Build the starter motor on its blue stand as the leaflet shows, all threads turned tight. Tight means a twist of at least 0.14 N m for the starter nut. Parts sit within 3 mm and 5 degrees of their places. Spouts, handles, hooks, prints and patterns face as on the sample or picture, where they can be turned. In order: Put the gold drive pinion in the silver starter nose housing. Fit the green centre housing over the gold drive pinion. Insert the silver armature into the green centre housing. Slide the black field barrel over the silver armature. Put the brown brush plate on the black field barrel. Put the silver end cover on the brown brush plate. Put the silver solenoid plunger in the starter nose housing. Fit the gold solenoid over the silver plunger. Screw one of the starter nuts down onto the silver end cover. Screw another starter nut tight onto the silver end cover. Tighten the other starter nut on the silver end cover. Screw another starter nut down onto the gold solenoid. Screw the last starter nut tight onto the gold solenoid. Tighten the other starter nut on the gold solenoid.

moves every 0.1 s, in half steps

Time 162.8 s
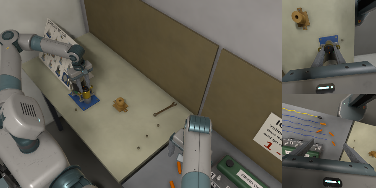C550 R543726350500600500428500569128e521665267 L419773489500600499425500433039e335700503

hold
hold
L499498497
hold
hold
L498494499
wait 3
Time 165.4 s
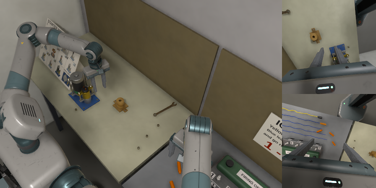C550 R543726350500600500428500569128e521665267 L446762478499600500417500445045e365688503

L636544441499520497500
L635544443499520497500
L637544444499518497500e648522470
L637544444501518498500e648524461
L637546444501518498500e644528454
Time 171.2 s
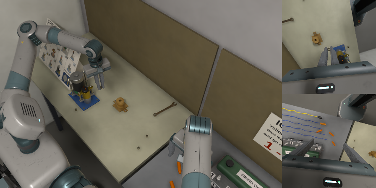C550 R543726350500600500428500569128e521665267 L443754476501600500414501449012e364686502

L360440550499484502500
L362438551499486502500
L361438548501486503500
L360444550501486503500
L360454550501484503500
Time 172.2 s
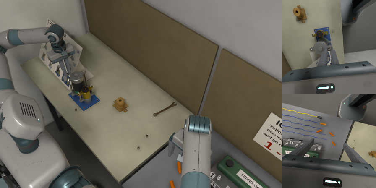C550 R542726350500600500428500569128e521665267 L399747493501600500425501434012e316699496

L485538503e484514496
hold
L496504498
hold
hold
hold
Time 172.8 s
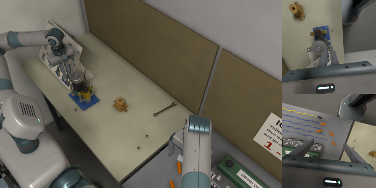C550 R543726350500600500428500569128e521665267 L397752493500600500426501433012e314700495

L499502497
L500506496
L500512496
L499516497
L498518499
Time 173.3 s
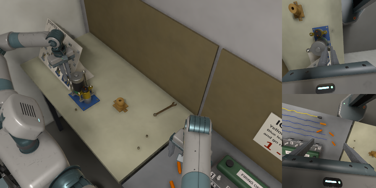C550 R543726350500600500428500569128e521665267 L397754493500600500426500433012e314701495

L498520499
L498518499
L499514497499506502500
L499510497499546502500
L498506499499590502500
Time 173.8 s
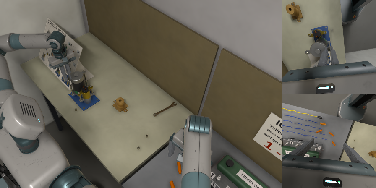C550 R543726350500600500428500569128e521665267 L397756493500600500423500436012e313702495

L498506499500628500500e504504502
L498506499500648500500
L498506499500656500500
L498506499499658502500
L498506499499660502500
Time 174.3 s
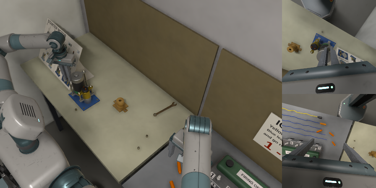C550 R543726350500600500428500569128e521665267 L397756493500600500405500531012e314704496

L498506499500660500500e505508503
L498506499500660500500
L498506499500660500500
L498506499500660500500
L498506499500660500500e501508503
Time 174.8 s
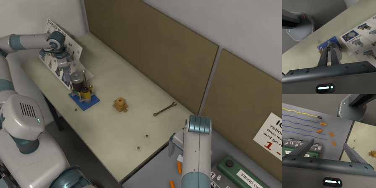C550 R543726350500600500428500569128e521665268 L397756493500600500478500598012e314705496

L498506499500660500500
L498506499500660500500
L498506499500660500500
L498506499500660500500e501508503
L498506499500660500500
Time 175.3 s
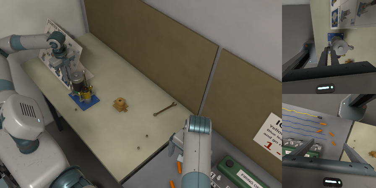C550 R543726350500600500428500569128e521665268 L397756493500600500573500568012e314707497

L498506499500660500500
L498506499500660500500e499506502
L498506499500660500500
L498506499500660500500
L498506499500660500500
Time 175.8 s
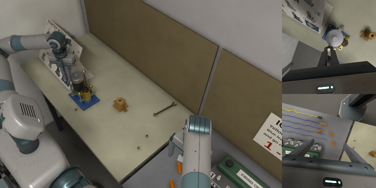C550 R543726350500600500428500569128e521665267 L397757493500600500596500472012e315708497

L498506499500660500500e504506502
L498506499500660500500
L498506499500660500500
L498506499500652500500
L498506499500614500500
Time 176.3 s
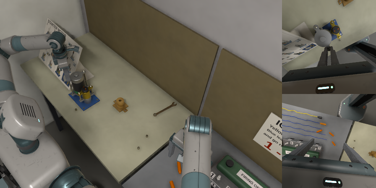C550 R543726350500600500428500569128e521665268 L397757493500600500526500404012e315709497

hold
hold
hold
hold
hold
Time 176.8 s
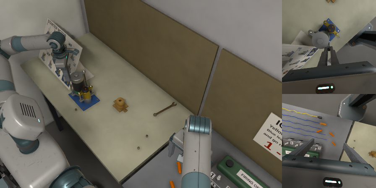C550 R543726350500600500428500569128e521665268 L397757493500600500507500400012e315710498

L498504499500456500510e498494499
L498502499500412500508
L498500499500372500500
L498494499500356500500
L497494496500350500500e501488498
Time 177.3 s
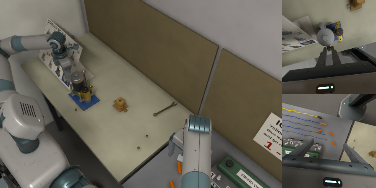C550 R543726350500600500428500569128e521665267 L397757493500600500563500423020e315709497

L499496497501348498500
L499498497501346498500
L498498499500346500500
L498498499500346500500e501490498
L498498499500346500500
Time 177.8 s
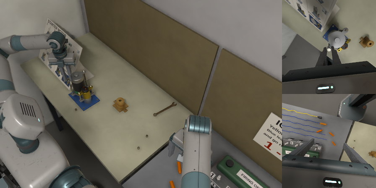C550 R543726350500600500428500569128e521665267 L397757493500600500599500512020e315708497

L499498497500346500500
L499498497500346500500
L499498497500346500500e503490499
L498500499500346500500
L498498499500346500500
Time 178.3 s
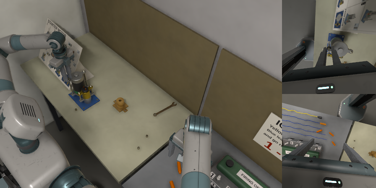C550 R543726350500600500428500569128e521665267 L397757493500600500543500590020e314706497

L498498499500346500500
L498498499500346500500e503490499
L498498499500346500500
L498498499500346500500
L499500497500346500500
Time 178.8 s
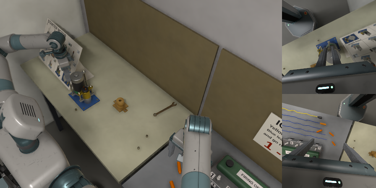C550 R543726350500600500428500569128e521664267 L397756493500600500455500590020e314705496

L499500497500346500500e501490498
L499500497500346500500
L498498499500346500500
L498498499500346500500
L498498499500346500500e501490498
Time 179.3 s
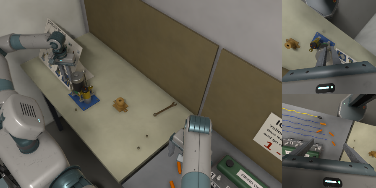C550 R543726350500600500428500569128e521665267 L397757493500600500401500510020e314704496

L499498497500354500500
L499498497500390500500
hold
hold
L498498499501490498500
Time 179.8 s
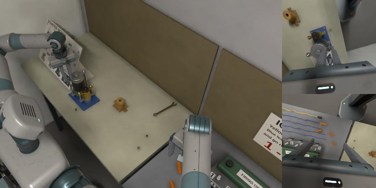C550 R543726350500600500428500569128e521665267 L397757493499600500416499446020e314702496

hold
hold
hold
L499498497500544500480
L499498497500590500500
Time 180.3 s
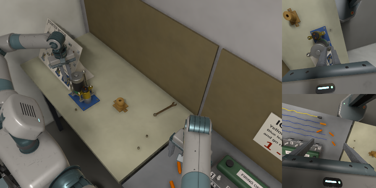C550 R543726350500600500428500569128e521665267 L397757493500600500412500452013e313703496

L498498499500630500500e504502502
L498498499500646500500
L498498499500652500500
L498498499500652500500
L498498499500654500500e505504503
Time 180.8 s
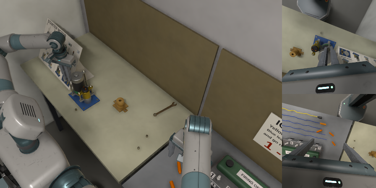C550 R543726350500600500428500569128e521665267 L397757493500600500410500543012e314704496

L498498499500654500500
L498498499500654500500
L498498499500654500500
L498498499500654500500e505502503
L498498499500654500500
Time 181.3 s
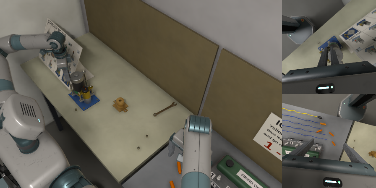C550 R543726350500600500428500569128e521665267 L397757493500600500478500598012e314705496

L498498499500654500500
L498498499500654500500
L498498499500654500500
L498498499500654500500e504502502
L498498499500654500500
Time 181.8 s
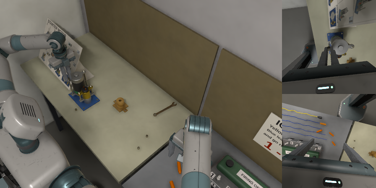C550 R543726350500600500428500569128e521665267 L397757493500600500578500563012e314707497

L498498499500654500500
L498498499500654500500
L498498499500654500500
L498498499500654500500e504502502
L498498499500654500500
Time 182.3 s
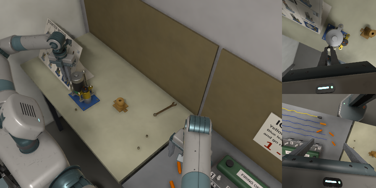C550 R543726350500600500428500569128e521665267 L397757493500600500595500468012e315708497

L498498499500654500500
L498498499500654500500
L498498499500654500500
L498498499500648500500e504502502
L498498499500610500500
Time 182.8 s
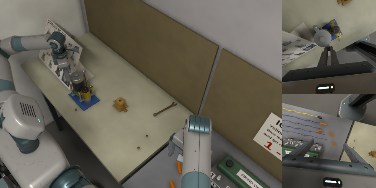C550 R543726350500600500428500569128e521665267 L397757493500600500534500406012e315709498

L498498499500566500500
hold
hold
hold
hold
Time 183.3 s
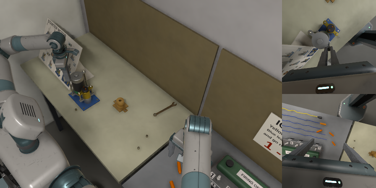C550 R543726350500600500428500569128e521664267 L397757493500600500505500400012e315709497

L498498499500456500510
L498498499500410500508
L498498499500372500500
L499498497500356500500e500496500
L499498497500350500500
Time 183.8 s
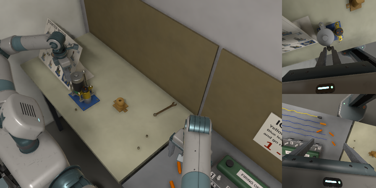C550 R543726350500600500428500569128e521665267 L397757493500600500563500422020e315709497

L499498497500346500500
L499498497500346500500e501490498
L498500499500346500500
L498500499500346500500
L498498499500346500500
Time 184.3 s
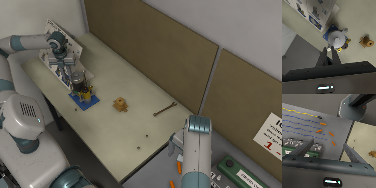C550 R543726350500600500428500569128e521665267 L397757493500600500599500511020e315708497

L498498499500346500500e501490498
L498498499500346500500
L499498497500346500500
L497498496500346500500
L499498497500346500500e503490499
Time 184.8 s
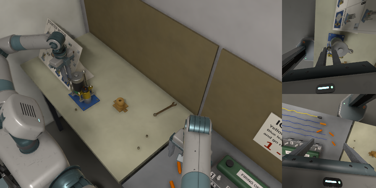C550 R543726350500600500428500569128e521665267 L397757493500600500544500590020e314707497

L498498499500346500500
L498498499499346502500
L498498499499346502500
L498498499500346500500e501490498
L498498499500346500500
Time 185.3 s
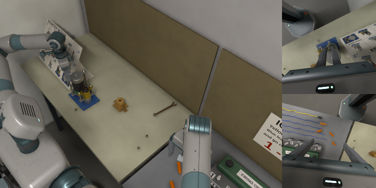C550 R543726350500600500428500569128e521665267 L397757493500600500447500585020e314705496

L499498497500346500500
L499498497500346500500
L499498497500346500500e501490498
L498500499500346500500
L498498499500346500500
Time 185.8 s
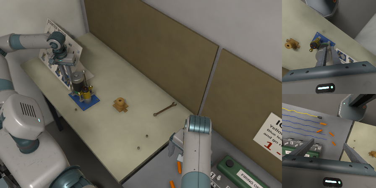C550 R543726350500600500428500569128e521665267 L397757493500600500400500501020e314704496

L498498499500354500500
L499498497500392500500e501490498
L499498497500434500500
hold
hold
